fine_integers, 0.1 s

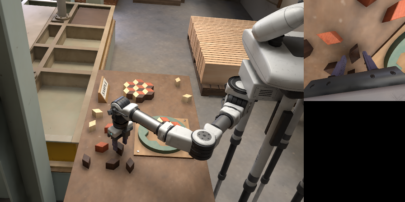R 752 111 48, -1 0 -100, -64 -77 1, 50. Base. Camera 683 1073 1020, -4 -80 -59, -100 -1 9
75192,11139,4793,29493,-10689,-84,4960,0,0,0

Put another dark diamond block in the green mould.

75194,11155,4519,29500,-10694,-72,4960,2,-10,0
